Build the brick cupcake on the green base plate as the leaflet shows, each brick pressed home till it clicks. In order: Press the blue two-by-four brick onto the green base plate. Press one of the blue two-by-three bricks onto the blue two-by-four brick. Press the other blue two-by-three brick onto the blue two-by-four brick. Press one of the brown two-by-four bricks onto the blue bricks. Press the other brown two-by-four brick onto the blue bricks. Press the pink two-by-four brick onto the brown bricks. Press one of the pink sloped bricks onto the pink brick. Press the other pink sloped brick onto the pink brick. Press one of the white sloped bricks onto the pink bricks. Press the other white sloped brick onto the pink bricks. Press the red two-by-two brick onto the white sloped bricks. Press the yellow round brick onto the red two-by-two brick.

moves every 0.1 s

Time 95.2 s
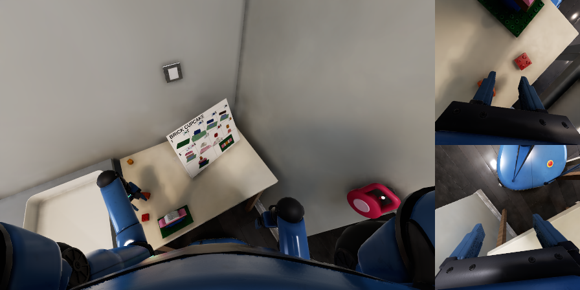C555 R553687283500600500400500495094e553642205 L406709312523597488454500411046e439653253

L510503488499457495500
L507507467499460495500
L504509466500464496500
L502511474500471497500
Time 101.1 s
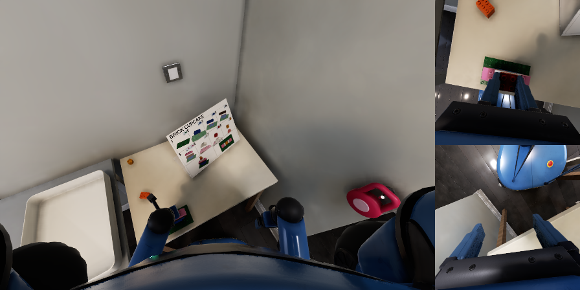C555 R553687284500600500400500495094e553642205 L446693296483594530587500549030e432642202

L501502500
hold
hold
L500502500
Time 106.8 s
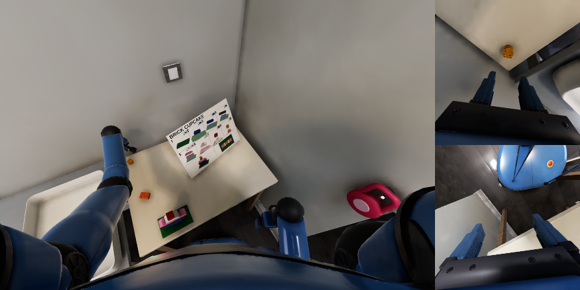C555 R553687284500600500400500495094e553642205 L365698379470594515454500411045e418629299

hold
R500502500 L500502500
R500508500e500509500 L500508500e500510499
R500516500e500518500 L500516500e501520499
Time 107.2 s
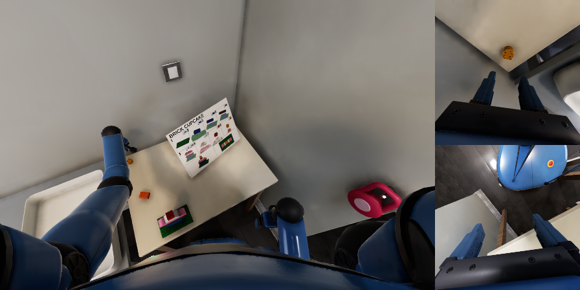C555 R553687284500600500400500495094e553641205 L365698379470594516453500411045e418628299

R500523500e500522500 L500523500e500523499
R500526500e500521499 L500526500e500521500
R500525500e500520499 L500525500e500521500
R500522500e500520500 L500521501e500521500
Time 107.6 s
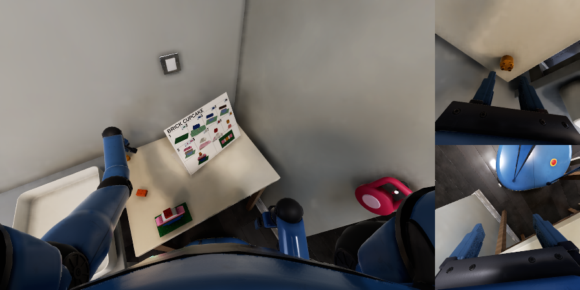C555 R553688284500600500400500495094e553641205 L365700379470594516453500412045e418628299

R500517499e500521500 L500517500e500522499
R500511500e500519501 L500511500e501520498
R500504500
hold
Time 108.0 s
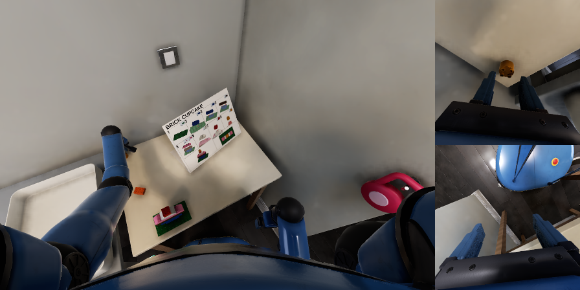C555 R553686284500600500400500495094e553642205 L365698379470594516453500412045e418630299

hold
hold
hold
L502505500
L503510501501501500500
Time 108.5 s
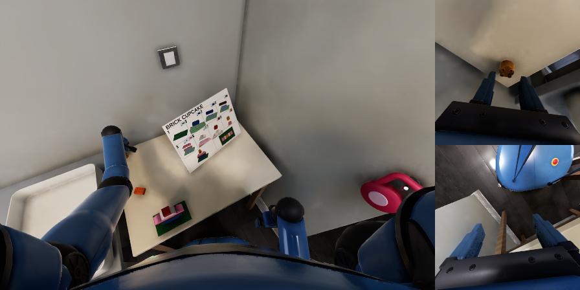C555 R553686284500600500400500495094e553642205 L365699379470594516453500412045e418629299

L502513502
L501514501
L501512500
L500508500
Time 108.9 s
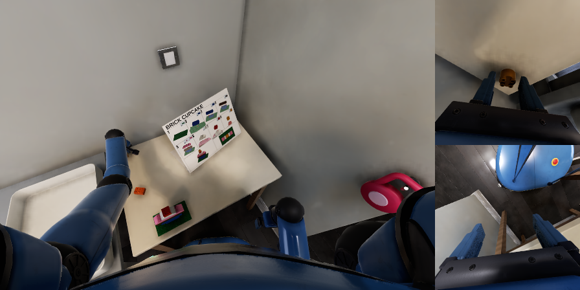C555 R553686284500600500400500495094e553642205 L366705379470594517453500412045e417628300

L500504500
hold
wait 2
L500500500500500500460
L500500500500500500460
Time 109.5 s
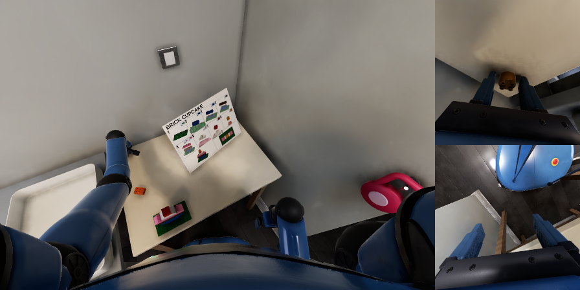C555 R553686284500600500400500495094e553642205 L366706379470594517453500412045e417628301

L500499500500500500460
hold
L500500500500500500460
L500500500500500500469
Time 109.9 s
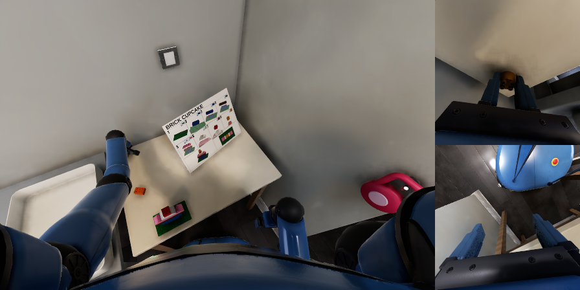C555 R553686284500600500400500495094e553642205 L366706379470594517453500412030e417628301

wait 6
R500498500 L500498499
R500492500e500492500 L500493499e500492500
R500485500e500483500 L500485500e500482501
R500479500e500479500 L500478500e500478501
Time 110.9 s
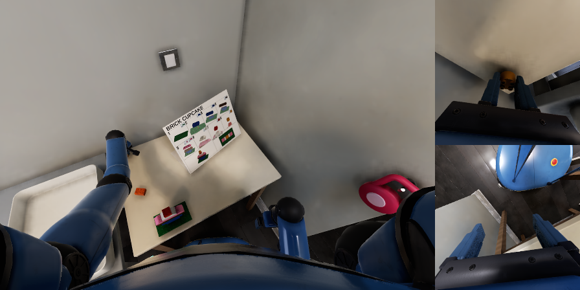C555 R553686284500600500400500495094e553642205 L366706379470594517453500412030e417628301

R500474499e500480501 L500474500e501481499
R500475500e500481501 L500475500e501482499
R500479500e500480500 L500479500e500481499
R500481500e500480500 L500481499e500480500
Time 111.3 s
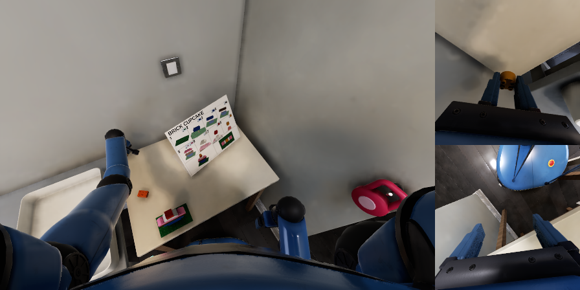C555 R553685284500600500400500495094e553642205 L365704379470594517453500412030e417628300

R500480500e499479500 L500480500e500479500
R500479500e499479500 L500479500e500479500
R500480500e500479500 L501479500e500479500
R500482500e500479499 L501481500e500479501
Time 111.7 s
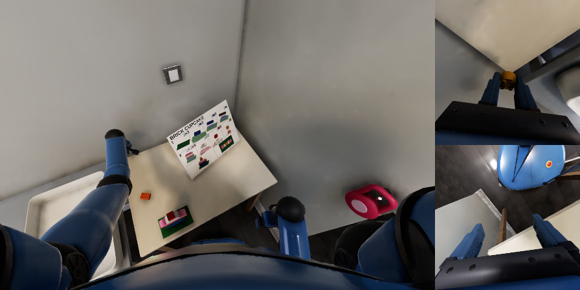C555 R553685284500600500400500495094e553641205 L365704379470594517453500412030e418627300

R501486500e500479498 L500486500e499477502
R500492500e500486499 L499492500e499485502
hold
hold
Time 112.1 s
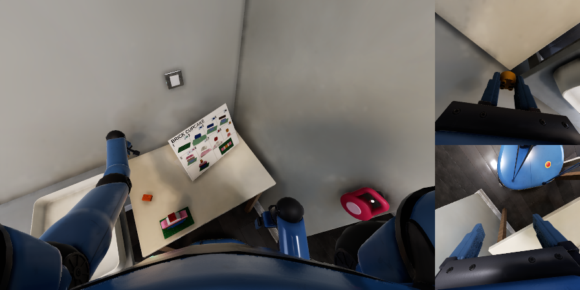C555 R553687284500600500400500495094e553642205 L365706379470594517453500412030e417628301

hold
hold
L509498491500501500500
L519497481500504500500
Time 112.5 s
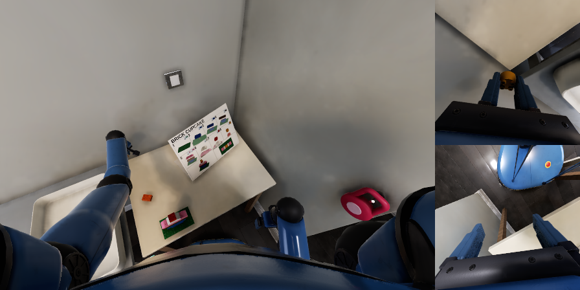C555 R553687284500600500400500495094e553642205 L367705378470594517452500412030e419630298

L529496470500506500500
L535494464500507500500
L539494460500508500500
L539495460499508500500
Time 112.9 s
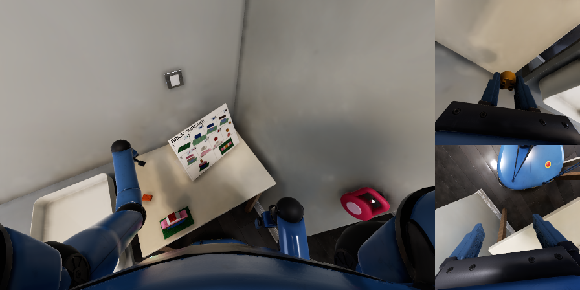C555 R553686284500600500400500495094e553642205 L379704366472594520445501417030e430645278

L539495461499508500500
L539495461500509500500
L539495460500508500500
L539495460499508500500
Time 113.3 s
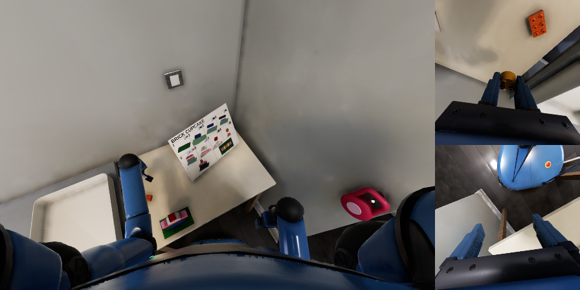C555 R553687284500600500400500495094e553642205 L398701346474594524434501425030e440653257

L539495460499508500500
L539495461500508500500
L539495461500509499500
L539495460499509499500
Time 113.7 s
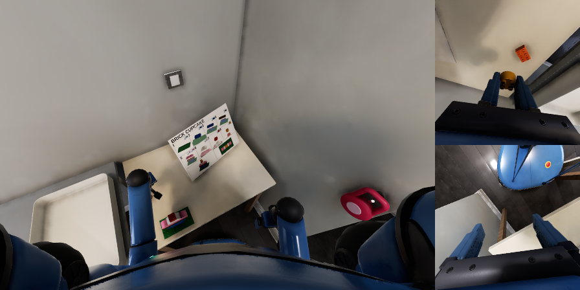C555 R553687284500600500400500495094e553642205 L415698329477594526425500434030e447653237

L539495460499508500500
L539494460500508500500
L539495460500508500500
L539496461500508499500
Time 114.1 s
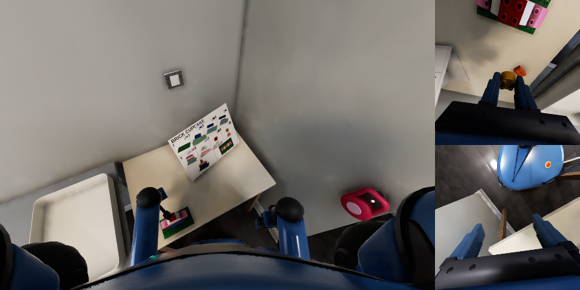C555 R553687284500600500400500495094e553642205 L432696311480594528417499444030e446649215

L537499463500508499500
L533502466500508499500
R500500500 L524507475500506499500
L514511485499503500500
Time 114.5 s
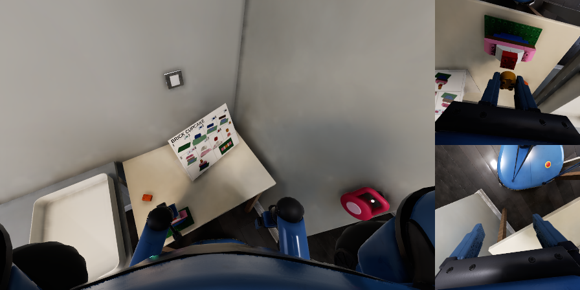C555 R553687284500600500400500495094e553642205 L445697298484594531412500453030e434643203

L507508494
hold
hold
hold
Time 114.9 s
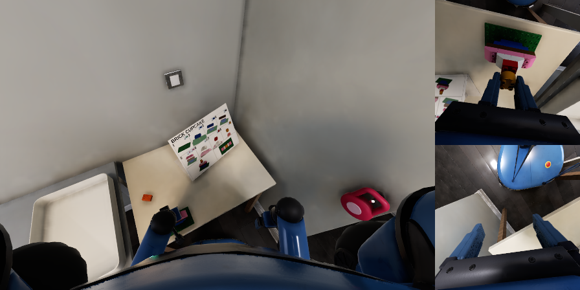C555 R553687284500600500400500495094e553642205 L447699296484594530412500453030e432643202

L500501499501501500500
L500502498501502499500
L500503498
L500504500500500500500
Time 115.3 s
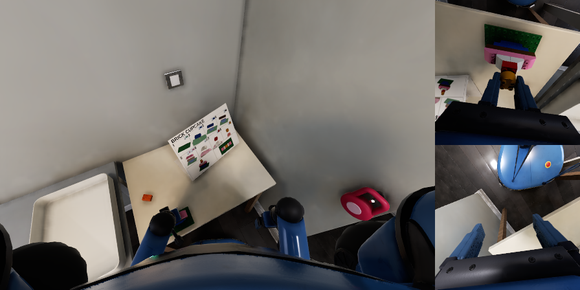C555 R553687284500600500400500495094e553642205 L447700295485594531411501455030e432642201

L500505500
L500504500
L500504501
L500505501
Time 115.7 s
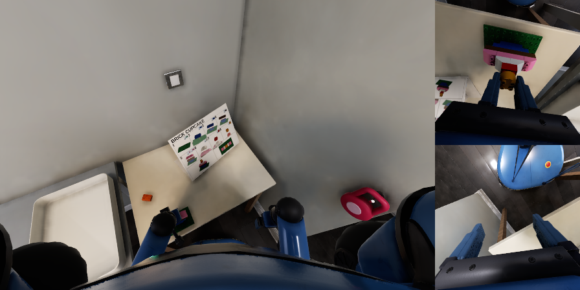C555 R553687284500600500400500495094e552642205 L447701295485594531411500454030e432642201

L500507501
L499508501
L499506501
hold
L500503501
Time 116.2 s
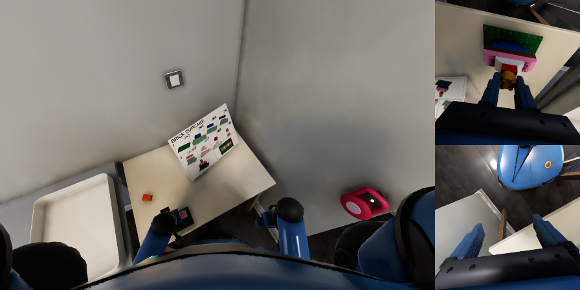C555 R553687284500600500400500495094e552642206 L447702296484594531411500454030e431642202

L500501500
L500500500
hold
hold
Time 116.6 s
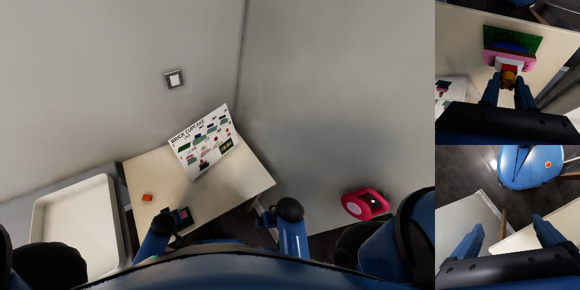C555 R553687284500600500400500495094e553642205 L447702295485594531411500455030e432642201

L500500500500500500530
hold
hold
hold
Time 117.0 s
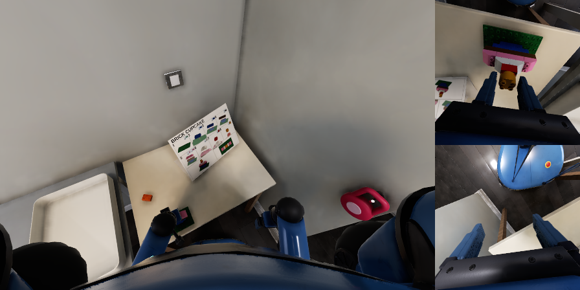C555 R553687284500600500400500495094e553642205 L447702295484594531411500455048e432642201

hold
hold
L500498500
L500489500
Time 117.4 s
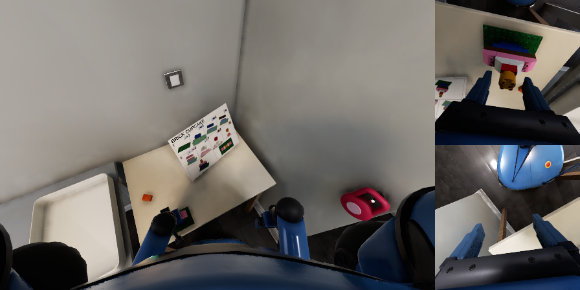C555 R553687284500600500400500495094e553642205 L447702295485594531411500455060e432642201

L502480499
L512476494
L524477488
L532488484
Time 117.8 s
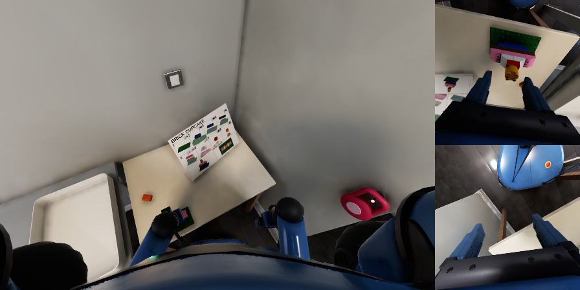C555 R553687284500600500400500495094e552642205 L452692293485594531411500455060e424642204

L536500482
L536505482
L535506483
L528506486
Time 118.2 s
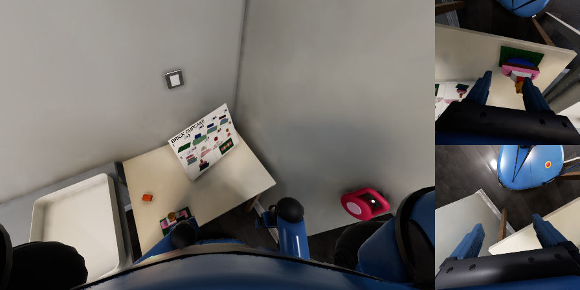C555 R553687284500600500400500495094e553642205 L468693285484594531411500455060e412644220

L516504492
hold
hold
hold
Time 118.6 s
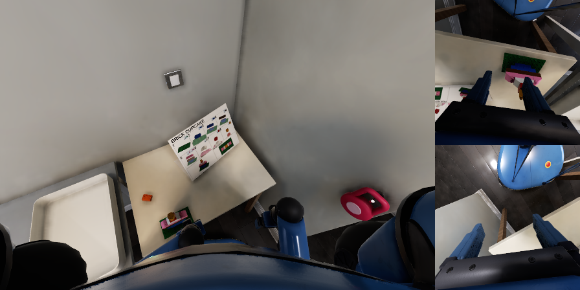C555 R553687284500600500400500495094e552642205 L472694283484594531411500454060e412645224

hold
hold
hold
hold
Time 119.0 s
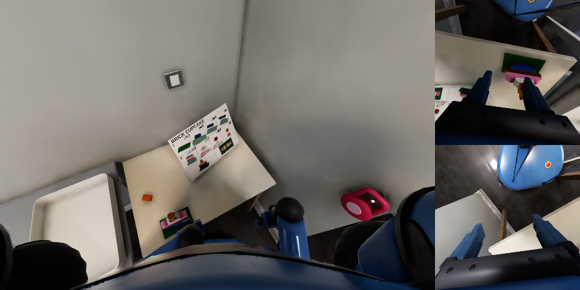C555 R553687284500600500400500495094e553642205 L472694283485594531411500455060e412645224

hold
hold
hold
hold
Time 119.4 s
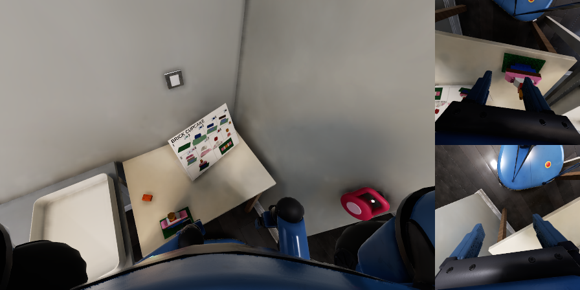C555 R553687284500600500400500495094e553642205 L472694283485594531411500455060e412645224

hold
hold
hold
hold
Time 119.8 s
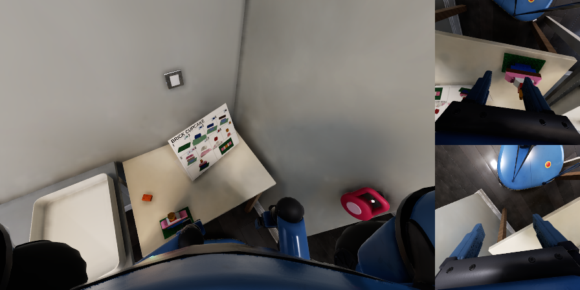C555 R553687284500600500400500495094e553642205 L472694283485594531411500455060e412645224

done
